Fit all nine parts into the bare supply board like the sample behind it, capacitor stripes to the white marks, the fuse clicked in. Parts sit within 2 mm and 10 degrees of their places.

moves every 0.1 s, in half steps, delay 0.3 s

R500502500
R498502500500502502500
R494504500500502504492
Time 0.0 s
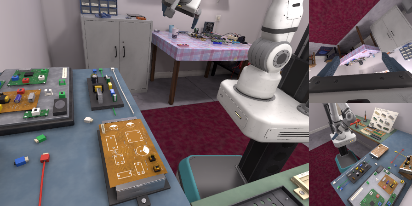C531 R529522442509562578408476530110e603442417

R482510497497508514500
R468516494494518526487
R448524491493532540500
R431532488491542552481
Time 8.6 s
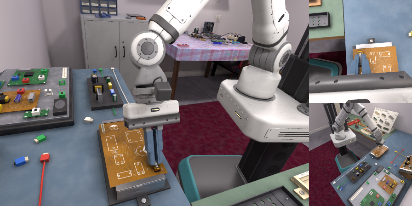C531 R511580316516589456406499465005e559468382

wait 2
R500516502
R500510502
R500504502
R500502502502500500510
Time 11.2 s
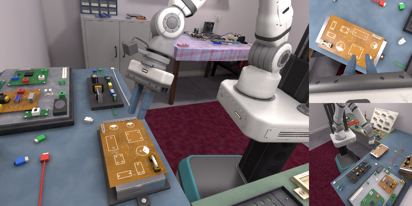C531 R496571347473592472428500570023e572454397

R461502582500586496500
R458502585500590498500
R458502587500594500500
R458502591500596500500
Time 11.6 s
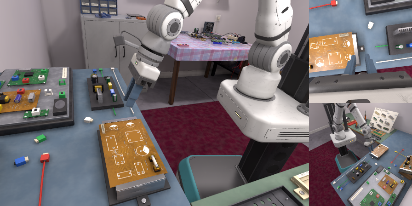C531 R489571362465593491477501597023e571454399

R458504591500596500500
R458510587500594500500
R463516582502588500500
R470524568502572500500
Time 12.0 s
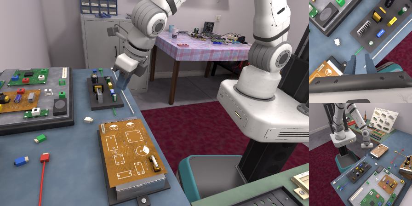C531 R481571381468594514542501591023e565457400

R479532549502552502500
R488528529502530502500
R495518514500514500500
R498506504500504500500
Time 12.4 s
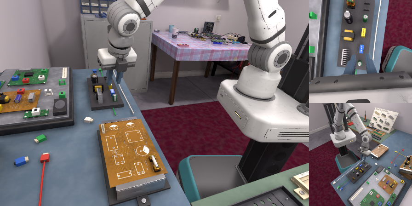C531 R472575399485594531589500545023e552466402

R500504500
hold
hold
R500504500
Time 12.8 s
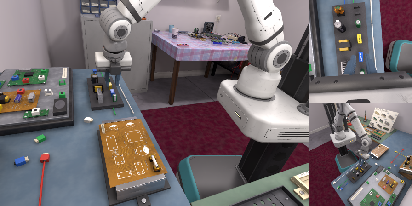C531 R471578402488593533594500535023e550467403

R500510500
R502520500
R502530500
R500536500
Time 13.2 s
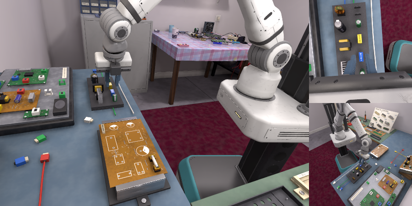C531 R471578402487593533593500536023e550467402

R500536500
R500526500
R500512500500502500477
hold
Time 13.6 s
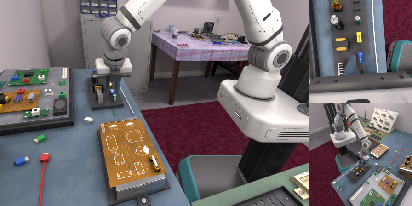C531 R471584402487593533593500536023e547470402

R500504500500500500500
hold
R500502500
R500498500
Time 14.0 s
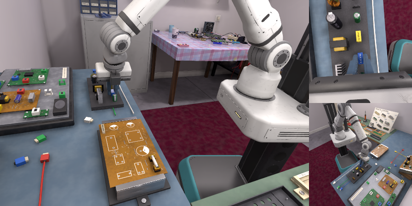C531 R471587402488593534594500535013e546471401

R502488500
R502468496500496500500
R505450490500488500500
R510440473500472500500
R517444455500454500500
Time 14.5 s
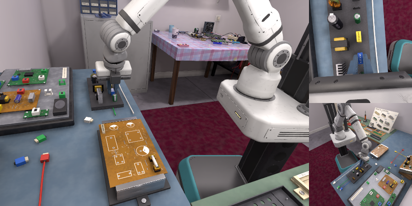C531 R471585402488593534593500536012e546471401

R526462434500434500500
R529482418500418500500
R532496410500408500500
R534500408500406500500
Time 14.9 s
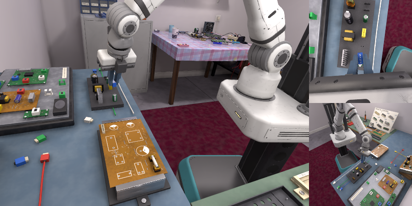C531 R473573394479593529581500558012e555464401

R534502408500406500500
R534502406500406500500
R532504410500410498500
R531504418500414498500
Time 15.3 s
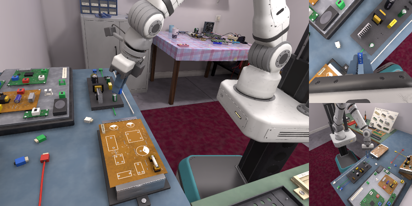C531 R480571376465593510528500596012e565457399

R529502420498416500500
R529502420498418500500
R529502416500416500500
R530502410500408498500
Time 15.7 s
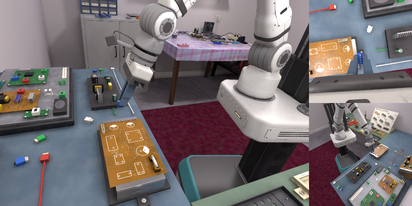C531 R487571357467593488464500593012e569456397

R532502408500404498500
R534502408498404500500
R534506408498406500500
R532514412500408500500
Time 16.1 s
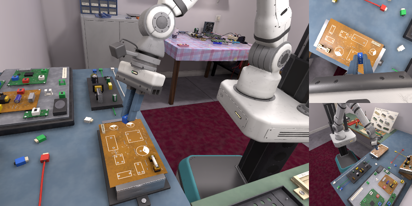C531 R493571339481594470416500554012e567457394

R527522424500420500500
R522530441498440500500
R514528463498460500500
R507522482500480500500
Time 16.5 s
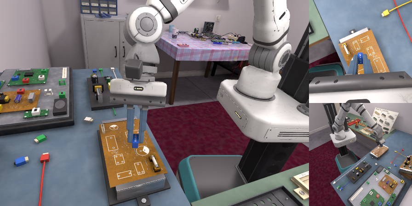C531 R500573320504593465401501490012e562464385

R502512494500492500500
hold
R500502500
hold
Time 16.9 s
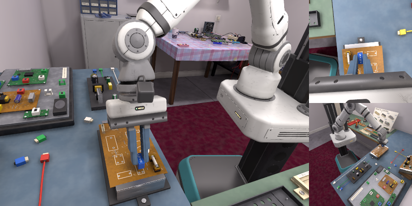C531 R503578313513593466406501465012e557471379

hold
R500504502
R500508502
R500510500
R502510500
R502510500
R500510500
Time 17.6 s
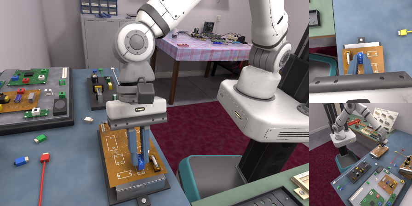C531 R503578313513593466406501465012e557471379

R500510500
R500510500
hold
hold
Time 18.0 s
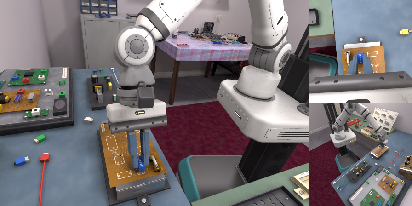C531 R503580313513593466406501465012e556472378

R500504500500500500510
R500504500500500500509
hold
hold
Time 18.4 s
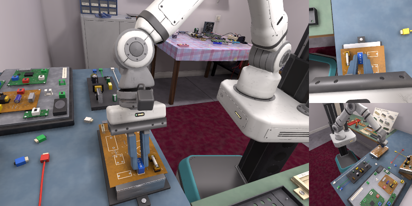C531 R503581313513593466406501465012e556472378

hold
R500496500
R500488500
R500472506500502500500
R497458514500506500503
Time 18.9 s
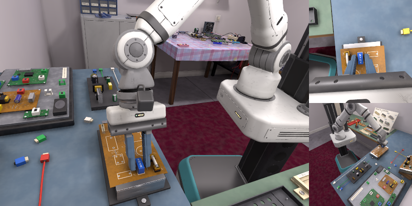C531 R503581313513593466406501465021e556472378

R487454539500516500500
R476462565500528500508
R464478596500542500500
R456494617500552500506
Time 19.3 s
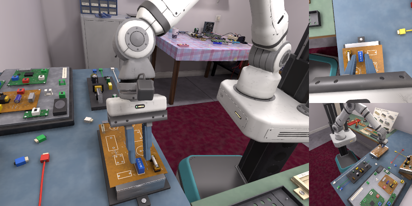C531 R502574315512593465405501468023e559468382

R453500631500558500500
R451502635500560500500
R451502637500560500500
R449502637500562500500
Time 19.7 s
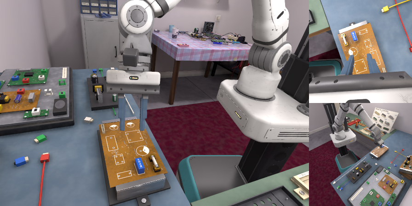C531 R496570333503593463400501495035e561462391

R449502637502562500500
R451504637502560500503
R451504637502560500500
R449504637502560500500
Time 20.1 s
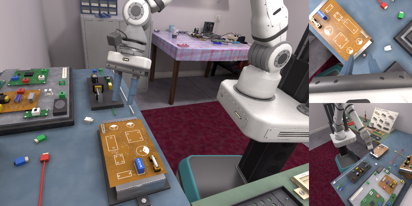C531 R485570362487593465408501538035e562458404

R449510631502558500500
R454520623500554502500
R463528600500544502500
R473532572502532500500
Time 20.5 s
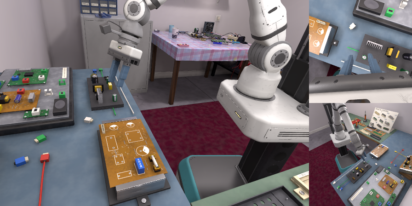C531 R473570394472593476437501578038e561457416

R481526539502520500500
R491518517
R498508504
R500504500500500500500
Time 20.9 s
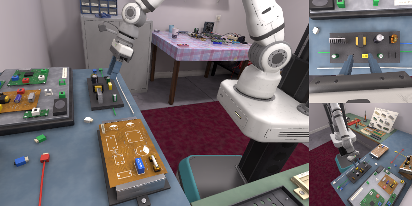C531 R467575412466593485460501592038e557460421

hold
hold
R502506500
R500510500
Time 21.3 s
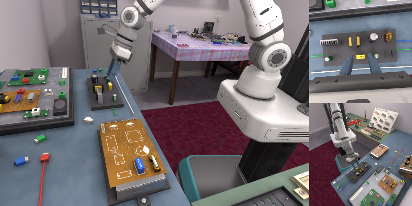C531 R466577414466593486464501593038e555461422

R500522500
R500532500500502500500
R500536498
R500534498
R500526500
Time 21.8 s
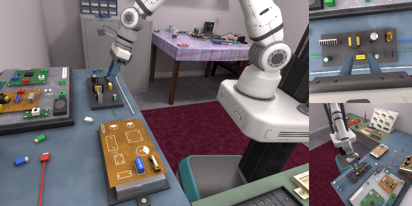C531 R466579414466593486464501593038e554462422

R500514502500500500462
R500506500
hold
hold
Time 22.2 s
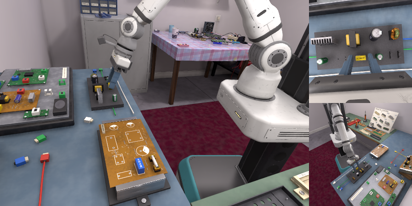C531 R466585414466593486465501594038e551464422

hold
hold
R500500500
R500496500
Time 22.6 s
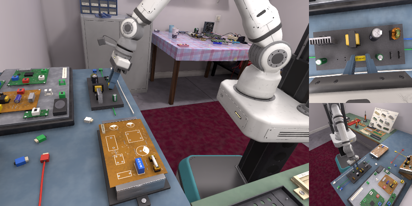C531 R466586414466593487465501594025e550465422

R500488500
R502468494500498500500
R505448484500494500500
R513438459500482500500
R520442431500470500500
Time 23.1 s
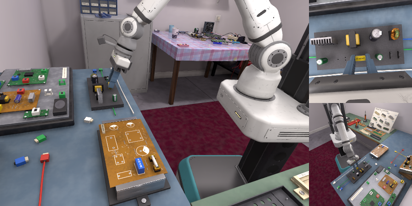C531 R466585414466593487465501594025e551464421

R529460398500456500500
R536480374500446500500
R539494360500442500500
R541500358500440500500
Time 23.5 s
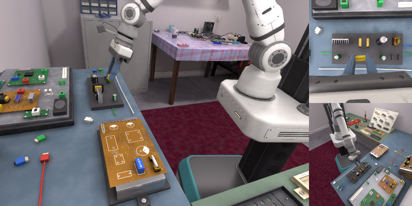C531 R468573406468593483453500589025e558459419

R541502356500438500500
R539504356498438500500
R539502356498438498500
R539502356498440498500
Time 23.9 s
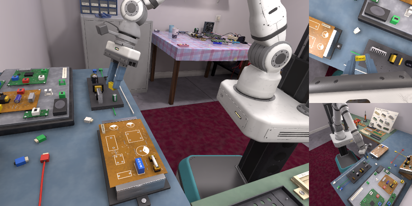C531 R476570378477593472422500563025e561458409

R541502356498440500500
R541506358498440500500
R539512364500440500500
R534520372500446500500
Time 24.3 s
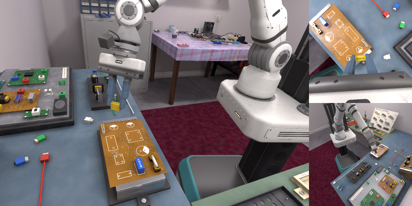C531 R484570348492593465403501522025e559461398

R527528398498458500500
R521532427498470500500
R511526461498482500500
R503516484
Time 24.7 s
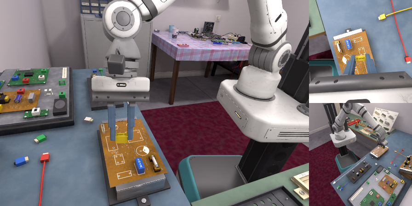C531 R493572319508593465402501480025e556470383

R500508496500498500500
hold
R500502500500500500500
hold
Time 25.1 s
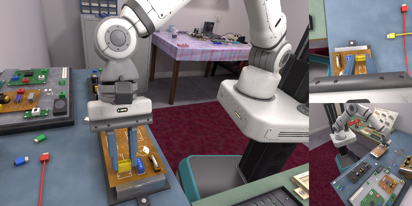C531 R496576308513593466406501465025e553476376

R500502502
R502508500
R502512500
R500514500
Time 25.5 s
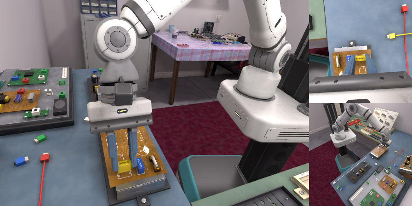C531 R496577308513593466406501465025e553476376

R500512500
R500510500
R500508500
R500508500
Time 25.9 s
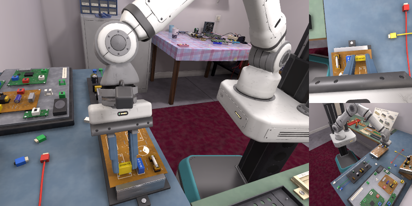C531 R496578308514593466406501465025e553477376

R500508500
R500508502
hold
hold
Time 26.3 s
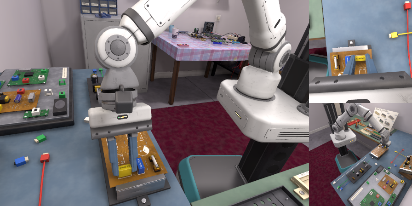C531 R496580308513593466406501465025e552477375

R500504500
hold
R500504500500500500510
R500504500500500500505
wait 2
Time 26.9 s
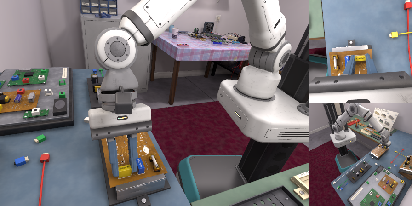C531 R496580309514593465406501465025e552478375

R500500500
R500494500
R500482502500502500500
R500464506500506500500
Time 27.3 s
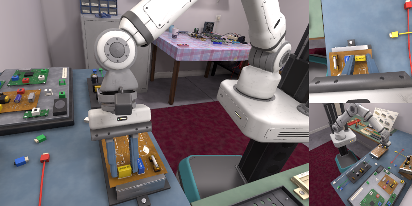C531 R496581309514593465406501465030e552478375

R495454518502516500503
R486458537504532502500
R476472559506552502508
R469486580510572501500
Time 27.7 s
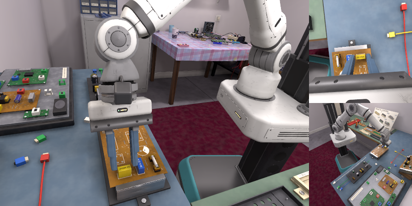C531 R495575309512593465405501468030e553476377

R462496594512586499505
R459502600512592497500
R459502604510594495506
R457502603510596495500
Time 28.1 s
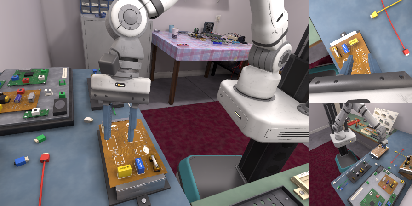C531 R490570323497595469401501510042e558467384

R457502603510596493500
R457502603509596491500
R459504604507596490500
R459502604505596490500
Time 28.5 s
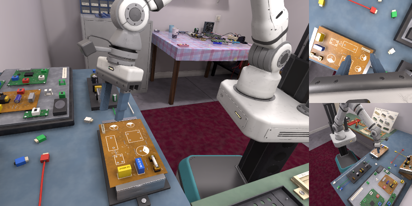C531 R481570345484597483430501571049e560463391

R459502604503596488503
R457502603499596488500
R459504602497596490500
R459502602497594490500
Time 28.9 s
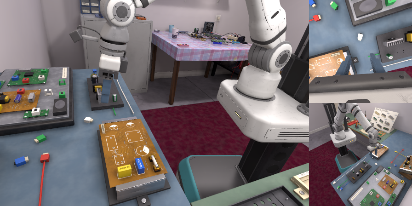C531 R472570367485599499492500600049e556464396

R459506602495592490500
R460514598495590492500
R466524588494580494500
R476530567494562498500
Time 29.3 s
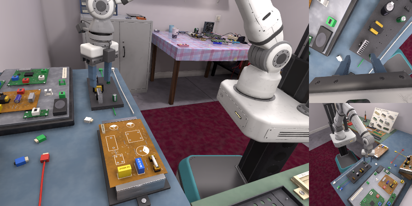C531 R463570388495600503558500582052e548468404

R483530545496542500500
R491522521498522500500
R495512508
R500506502
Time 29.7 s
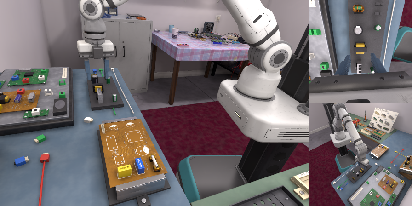C531 R457575405501600500591499541052e540475413

hold
hold
R500504498
R500508498
R500516498
